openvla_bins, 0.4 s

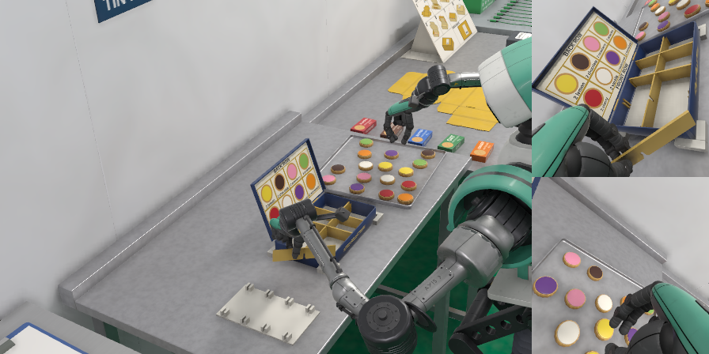R 377 -109 2042, 7 86 51, -79 -27 56, 16, tips 15 31 125, 24 63 125, 6 62 125, -10 40 66, -22 39 59. L 68 175 1693, 1 81 58, 14 58 -80, 0, tips 15 -39 124, 23 -53 126, 5 -52 125, -10 -43 56, -22 -42 51. Base. Camera 1089, -7 -86 -50

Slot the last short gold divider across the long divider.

128 128 128 128 128 128 45 128 128 128 128 128 128 128 128 128 128 128 128 128 128 128 142 104 160 131 175 159 0 128 128 128 128 128 128 128 128 128 128 128 128 128 128 128 128 128 128
